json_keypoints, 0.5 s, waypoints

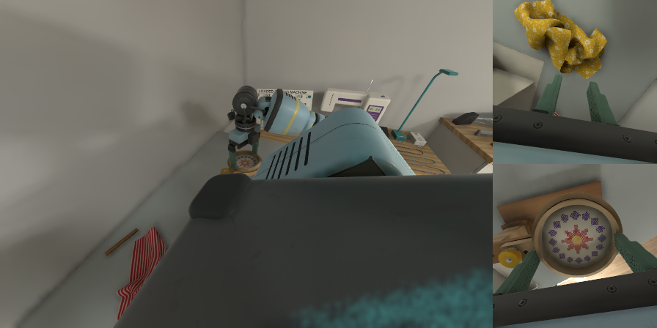R 282 -535 221, 1 2 -100, -36 -93 -2, 110. L 391 267 216, 1 0 -100, 99 16 0, 38. Base. Head -70 40. Camera 114 -80 598, 26 -72 -65, -94 -34 0
{"right": {"points": [280.3, -537.3, 340.7, 305.2, -474.6, 222.1, 258.5, -595.9, 219.4]}, "left": {"points": [390.1, 267.0, 336.5, 419.4, 271.4, 216.6, 361.9, 261.9, 216.3]}, "base": [0.0, 0.0, 0.000], "head": [-1.228, 0.703]}

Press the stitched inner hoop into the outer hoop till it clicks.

{"right": {"points": [280.8, -537.4, 323.1, 305.8, -475.1, 204.3, 259.1, -596.4, 202.0]}, "left": {"points": [390.1, 267.0, 336.6, 419.5, 271.4, 216.7, 361.9, 261.9, 216.5]}, "base": [0.0, -0.1, 0.000], "head": [-1.225, 0.704]}
